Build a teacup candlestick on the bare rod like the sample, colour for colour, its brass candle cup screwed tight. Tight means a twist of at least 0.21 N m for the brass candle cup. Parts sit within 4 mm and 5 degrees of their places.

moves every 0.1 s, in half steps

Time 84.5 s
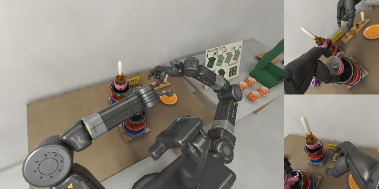C550 R527638385448582476459500591032t515514624i515579625m506543575r490540566l479539560e633635368 L507642345500600500530500405065t515492625i524412626m507412625r490458556l478458551e453599272

L501540498
L501526498t501488499i499506500m500507499
L499512497t500496500i500502500m500502500
L500502496t500501500i500499500m500499500
Lt500501500i500498500m500498500
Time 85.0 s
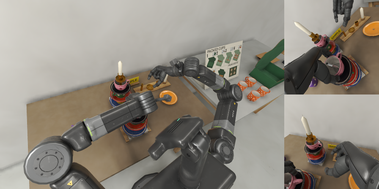C550 R527637385448582476459500591032t515514624i515579625m506543575r490540566l479539560e633635368 L508648345500600500530500405068t515494624i524411625m507411625r490458556l478458551e451602273

Lt500501500i500498500m500498500
Lt500502500i500498500m500498500
Lt500503500i500497500m500497500
Li500499500m500498500
Lt500503500r500502503l500501501
Lr500502506l500502505
Li500499500r500500505l500501504
Lr500500503l500501503
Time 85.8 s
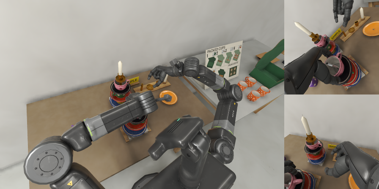C550 R527638385448582476459500591032t515514624i515579625m506543575r490540566l479539560e633635368 L508648345500600500530500405075t515499624i524408626m507407625r490459561l478460555e451602273

Lr500500502l501502503
Lr500500502
Lr500500502l501501503
Lr500500502
Ri500502500 Lr500500502
Rt500494501i502508501m500501511 Lr500500502l500499501
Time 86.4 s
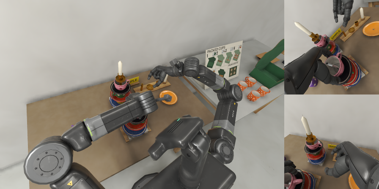C550 R527638385448582476459500591033t515514624i515580625m506543575r490540566l479539560e633635368 L508648345500600500530500405076t515499624i524407626m507407625r490459565l479462559e451602273

Rt500485501i505517501m499514535
Rt500478500i506519500m499537547
Rt500480498i506517498m501558538
Ri504511498m501544517
Rm501527502
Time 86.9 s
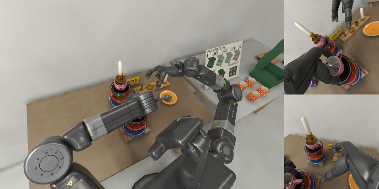C550 R527638385448582476459500591096t515489623i523605624m506597626r490540566l479539560e633635368 L508648345500600500530500405076t515499624i524407626m507407625r490459566l479461559e451602273

Rm500512499
Ri501501500
R498504504502498496500t500505501i501494501m500492500 L499490497
R495514515505496494500t500510502i500488501m500489500 L499474497
R488532534509494486500t500514501i500487501m500489500 L486462493503498493500t500495500i500504500m500505500
